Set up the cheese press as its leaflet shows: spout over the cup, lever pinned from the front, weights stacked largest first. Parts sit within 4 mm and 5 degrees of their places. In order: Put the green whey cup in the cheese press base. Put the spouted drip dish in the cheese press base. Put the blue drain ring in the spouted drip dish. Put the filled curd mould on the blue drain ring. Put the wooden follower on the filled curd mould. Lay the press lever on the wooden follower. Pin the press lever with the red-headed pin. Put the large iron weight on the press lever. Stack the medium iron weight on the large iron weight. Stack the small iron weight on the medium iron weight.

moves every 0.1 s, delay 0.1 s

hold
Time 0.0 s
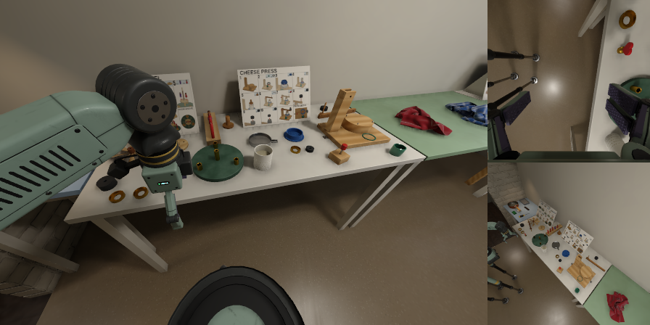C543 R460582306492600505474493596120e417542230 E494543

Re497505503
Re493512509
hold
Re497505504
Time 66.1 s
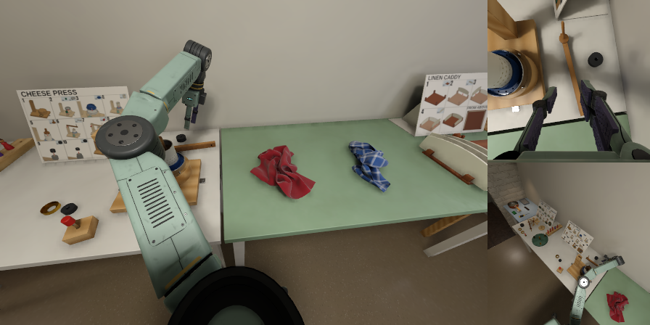C543 R443587405467594501500499600042e445550316 E494543

R500544514500486498500
R498539507500491499500
R497530503500495499500
R497521501
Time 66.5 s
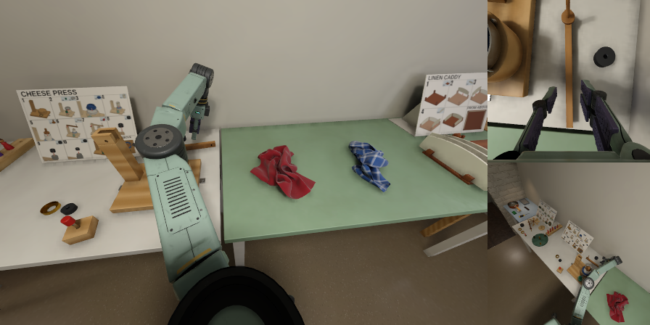C543 R443605410469595494480500598042e453560325 E494543

R498510500
hold
R500501500
hold
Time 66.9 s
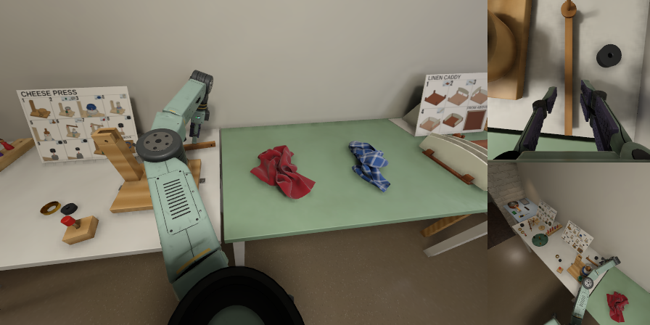C543 R442608410470595494479500598042e452563325 E494543

hold
hold
R497506499
R495512499
R494516499500500501500
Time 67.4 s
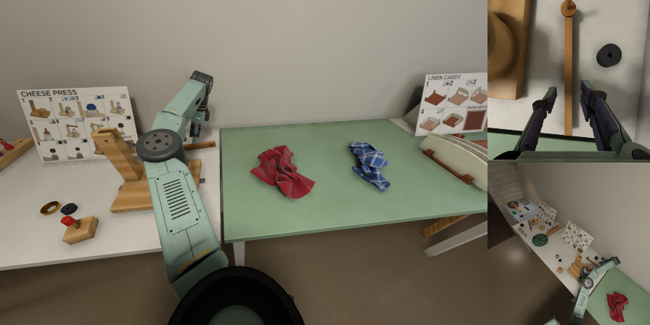C543 R442609410470595494479500598042e452563325 E494543

R495516499
R495515498
R496512499500500500466
R498506500
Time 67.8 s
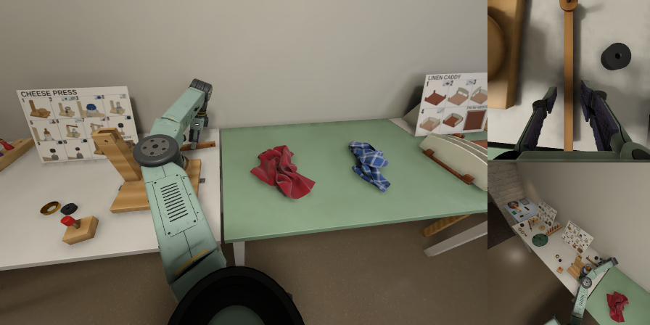C543 R440616409469595494479500598041e449567324 E494543

R499502500
hold
hold
hold
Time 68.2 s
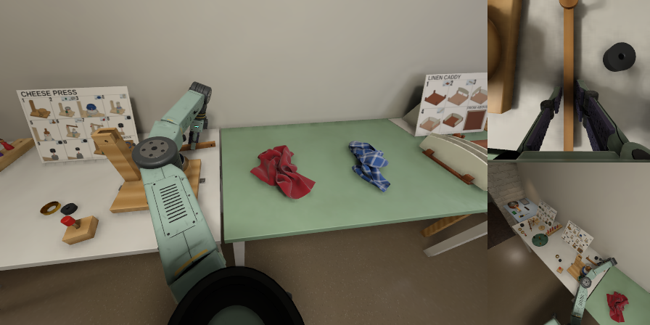C543 R439618409469595494480500598019e449567323 E494543

hold
hold
hold
R501489500
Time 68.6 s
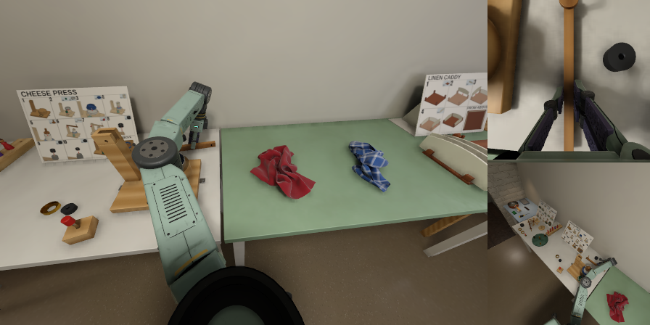C543 R439618409469595494480500598015e449567323 E494543

R504476499500502500500
R513464498500508500500
R523458496500515500500
R534457494500521500500
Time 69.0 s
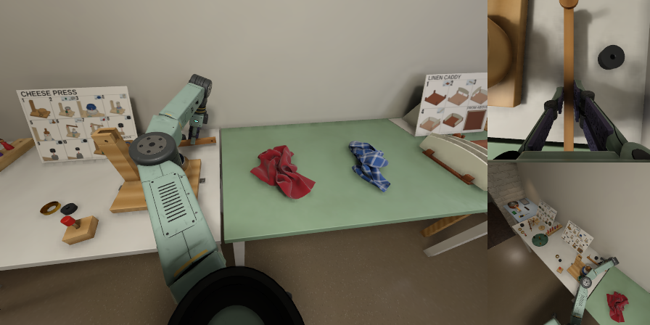C543 R442609409469595496485500599015e449563323 E494543

R541461491499525500500
R547465491499528500500
R547469491499529500500
R546472491499530499500e500489496
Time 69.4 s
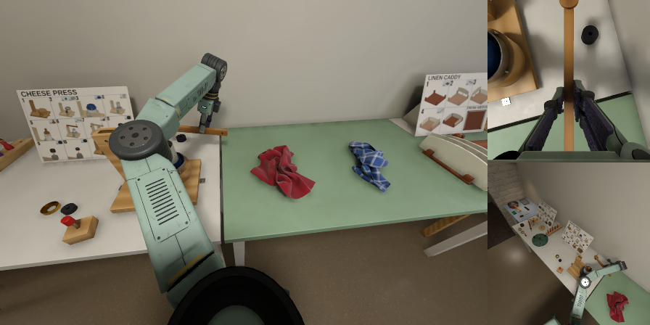C543 R459592406469595507521500598015e447553318 E494543

R545475492500529499500
R544478493500529499500
R545478492500530500500
R544478492500530500500
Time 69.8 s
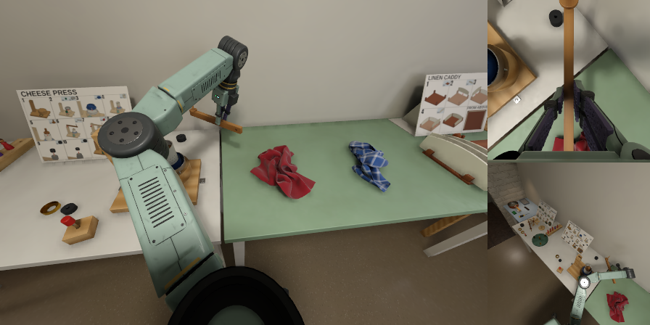C543 R478581402475595520561500579015e447548317 E494543

R543480492499530500500
R543482492499530500500
R544482492500530499500
R544482492500529499500
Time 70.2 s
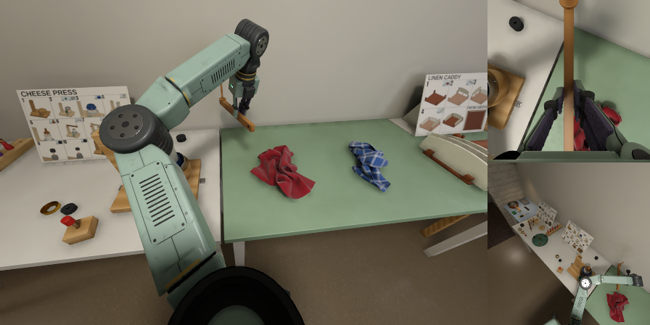C543 R497572398486595528590500543015e450545317 E494543

R544482491500529500500
R546482491500529500500
R548482491500530500500e520500511
R550482490500530500500
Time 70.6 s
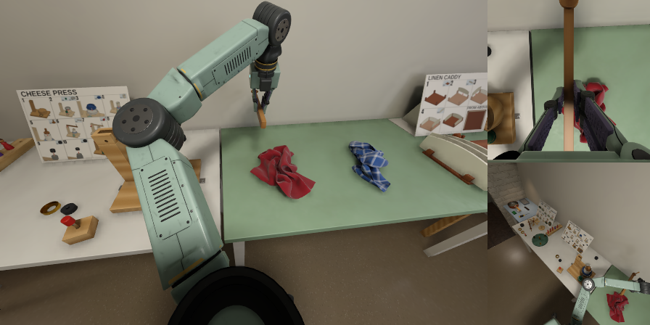C543 R517564394500595531600500500015e456543320 E494543

R552483490500529499500
R555482489500528499500
R553484489501524500500
R549488489501520500500
